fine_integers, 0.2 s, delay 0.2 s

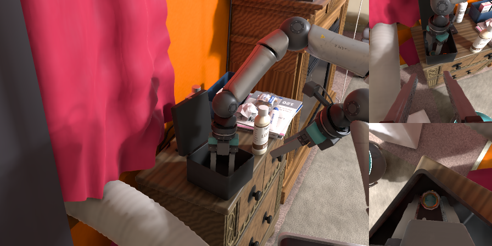R 464 -272 35, 6 13 -99, 92 -38 0, 36. L 387 -99 245, 32 -60 -73, -86 -51 4, 48. Camera 817 593 798, -23 -82 -53, -96 28 -1
46370,-27219,3478,-25412,-17026,-1847,3640,38676,-9942,24513,22774,-12695,8569,4785

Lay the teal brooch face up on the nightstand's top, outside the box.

45895,-27988,11932,-25417,-17034,-1827,2849,38673,-9938,24486,22777,-12698,8573,4785
